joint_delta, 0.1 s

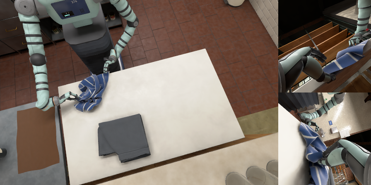R joints 49 20 -1 37 130 -117 -87, 551 -151 901, 23 61 -75, -44 76 48, 0, tips 13 31 106, 18 41 105, 4 41 106. L joints 10 29 -62 85 -105 -71 166, 389 72 850, 88 -41 -23, -21 9 -97, 50, tips 13 -9 104, 18 -71 106, 4 -70 105. Torso joints 306. Base. Camera 930 231 1943, -28 4 -96, 25 97 -4

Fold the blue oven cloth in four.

Rt505537479i497476486m500488493 L495505499514501502491492t500496500i500503500m500501500
